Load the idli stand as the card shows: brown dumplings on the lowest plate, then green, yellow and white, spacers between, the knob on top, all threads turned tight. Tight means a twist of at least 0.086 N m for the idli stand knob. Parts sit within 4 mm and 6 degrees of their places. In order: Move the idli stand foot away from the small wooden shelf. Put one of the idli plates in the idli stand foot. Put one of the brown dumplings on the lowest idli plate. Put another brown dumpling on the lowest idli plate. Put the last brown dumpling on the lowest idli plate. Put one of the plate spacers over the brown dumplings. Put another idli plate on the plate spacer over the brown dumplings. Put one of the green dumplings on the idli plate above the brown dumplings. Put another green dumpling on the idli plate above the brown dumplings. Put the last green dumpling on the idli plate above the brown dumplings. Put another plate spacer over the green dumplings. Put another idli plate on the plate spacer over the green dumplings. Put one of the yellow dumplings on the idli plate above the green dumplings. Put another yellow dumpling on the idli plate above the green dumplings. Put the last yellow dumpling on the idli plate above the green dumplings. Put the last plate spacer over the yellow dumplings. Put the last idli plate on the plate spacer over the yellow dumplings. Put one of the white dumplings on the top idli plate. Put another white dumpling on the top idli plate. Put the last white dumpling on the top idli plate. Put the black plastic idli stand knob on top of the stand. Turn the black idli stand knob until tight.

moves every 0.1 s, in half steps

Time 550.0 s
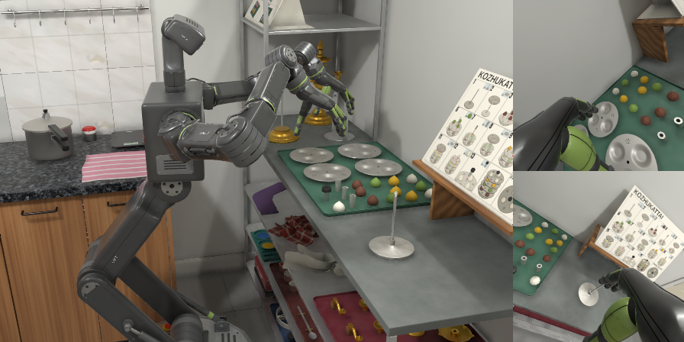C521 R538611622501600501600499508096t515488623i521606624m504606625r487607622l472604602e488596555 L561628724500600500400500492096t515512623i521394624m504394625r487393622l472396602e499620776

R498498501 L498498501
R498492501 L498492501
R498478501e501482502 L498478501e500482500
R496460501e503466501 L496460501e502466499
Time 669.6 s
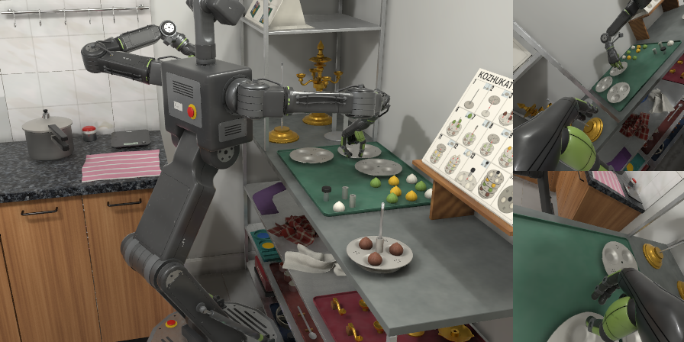C521 R585674747516599499412515545026t515527625i523567626m507568625r490540566l479539559e573607672 L445615802516599499402516508096t515512623i521394624m504394625r487393622l472396602e351588770

R507514495496464500500
R505510496496462500500
R504510494496462500500
R507510495497464499500
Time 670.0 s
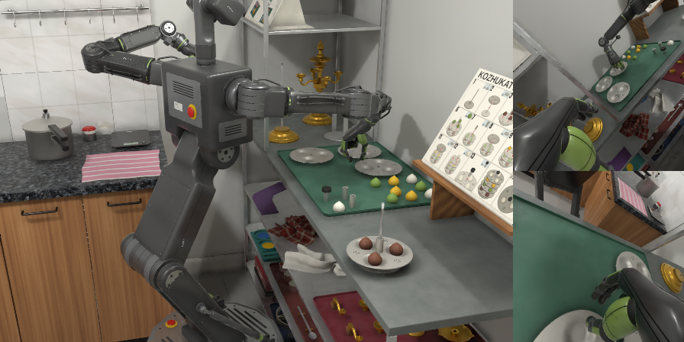C521 R586676746517599500404516522026t515527625i523567626m507568625r490540566l479539559e572609680 L445615802516599499402516508096t515512623i521394624m504394625r487393622l472396602e351589770

R507510495497464499500
R505510496496462500500
R505510496496464500500
R505508496497470499500
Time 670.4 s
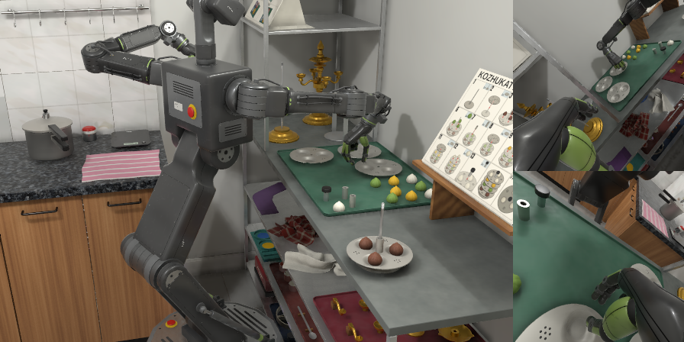C521 R588679746517599503402517492026t515527625i523567626m507567625r490540566l479539559e569611687 L445615802516599499402516508096t515512623i521394624m504394625r487393622l472396602e351589770

R505506496497476499500
R503502497497486499500
hold
hold
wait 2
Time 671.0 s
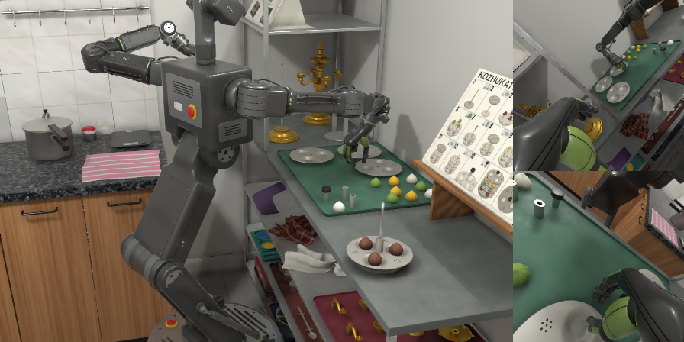C521 R588680746517599503403517484026t515527625i523567626m507568625r490540566l479539559e568612691 L445615802516599499402516508096t515512623i521394624m504394625r487393622l472396602e351589769

R500498496
R500498494
hold
hold
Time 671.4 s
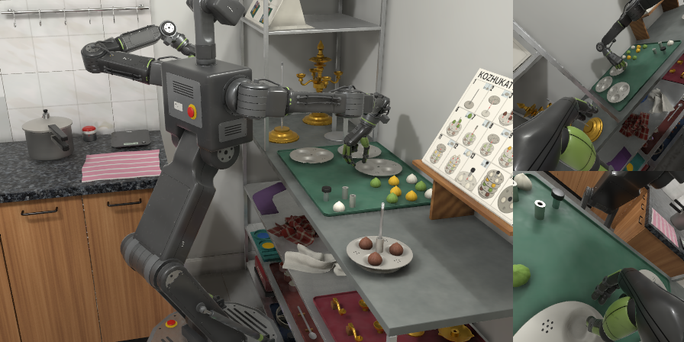C521 R589680746517599503403517484026t515527625i523567626m507568625r490540566l479539559e568612690 L445615802516599499402516508096t515512623i521394624m504394625r487393622l472396602e351589769

hold
R501500497
R504504494
R506506493
R506508493e500498504
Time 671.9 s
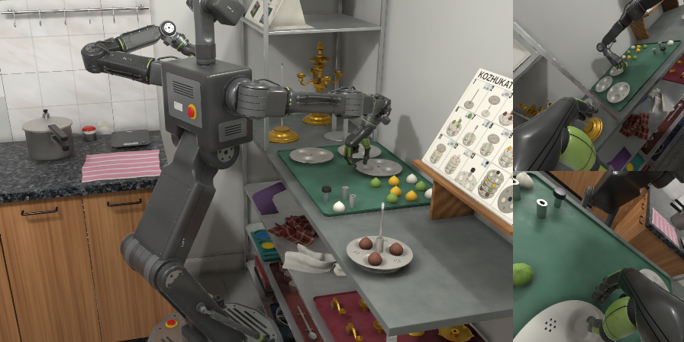C521 R589681745517599503403517484026t515527625i523567626m507568625r490540566l479539559e568612690 L445615802516599499402516508096t515512623i521394624m504394625r487393622l472396602e351589769

R504508494
R502508495502500499500
R500508496
R499510498
